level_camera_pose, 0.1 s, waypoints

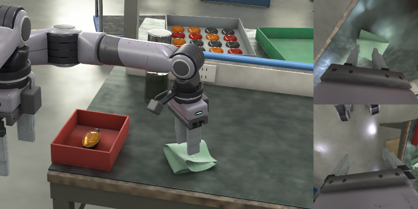R -206 463 720, 0 100 0, 18 0 98, 94. L 107 618 1023, 10 99 7, -44 -2 90, 40. Camera 1441, 3 45 89, 100 -6 0
R449616430500600500518500598094 L527654506510599507456498590040

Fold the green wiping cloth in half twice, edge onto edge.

L526654506509599506454499589040
